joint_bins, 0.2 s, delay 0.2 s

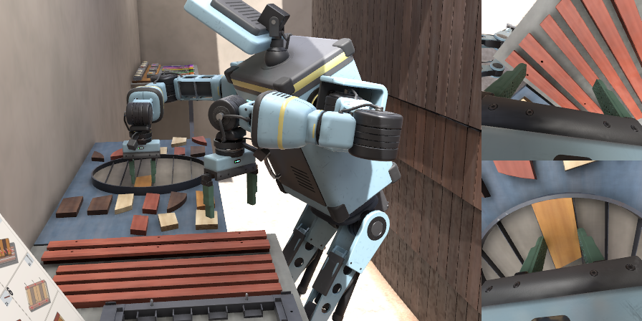R joints 113 58 -94 119 85 -85 -8, 436 -269 33, 0 -1 -100, 93 -36 1, 51. L joints 126 70 -92 121 97 -95 -24, 417 333 133, 0 0 -100, 97 25 0, 110. Torso joints 414. Base. Camera 946 1463 583, -42 -86 -27, -90 45 -2

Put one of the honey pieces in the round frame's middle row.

128 128 128 128 128 128 128 152 128 128 128 128 128 128 128 255 128 128 128 128
